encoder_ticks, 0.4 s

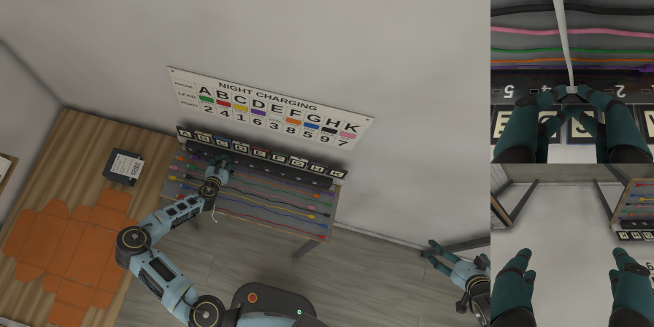R joints 26 77 22 132 -91 108 128, 389 -349 1230, 57 0 -82, 0 100 0, 112, tips 19 -66 131, 19 66 131, -19 66 131, -19 -66 131. L joints 82 72 -117 102 1 -29 7, 584 368 909, 83 0 -56, 0 100 1, 9, tips 19 12 130, 19 -13 130, -19 -5 130, -19 5 130. Torso joints 741. Base. Camera 150 156 2227, 32 9 -94, 27 -96 0
2343,2923,2299,3549,1010,3280,3507,112,19,-66,131,19,66,131,-19,66,131,-19,-66,131,2984,2863,716,3213,2057,1717,2129,9,19,12,130,19,-13,130,-19,-5,130,-19,5,130,741,0,0,2048

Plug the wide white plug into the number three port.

2344,2928,2291,3546,1010,3272,3506,112,19,-66,131,19,66,131,-19,66,131,-19,-66,131,2982,2841,720,3183,2062,1726,2133,0,19,-8,120,19,22,105,-19,27,106,-19,-26,106,740,0,0,2048
